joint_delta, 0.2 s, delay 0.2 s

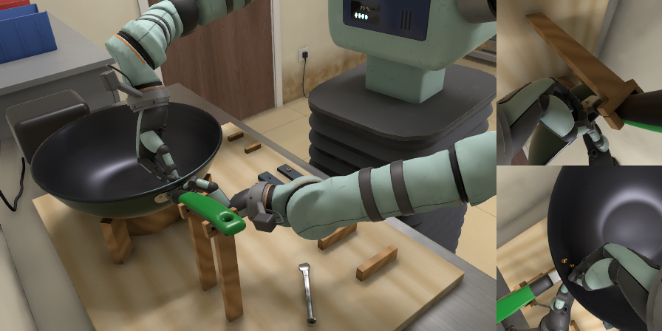R joints 72 36 -56 76 107 -83 152, 576 -16 1018, 1 89 -46, 26 -45 -86, 0, tips 10 41 102, 17 37 103, 3 42 105. L joints 63 41 -82 83 -110 -20 11, 577 -5 1004, 43 -74 52, -26 45 86, 0, tips 15 -28 90, 16 -45 92, 6 -36 62. Torso joints 300. Base. Camera 832 484 1397, -52 -65 -56, -75 66 -7

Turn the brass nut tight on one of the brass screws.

R501495498494498501499500t504510496i499496498m501496498 L358384658379456342145500t500494498i501506497m500500496 B500500500
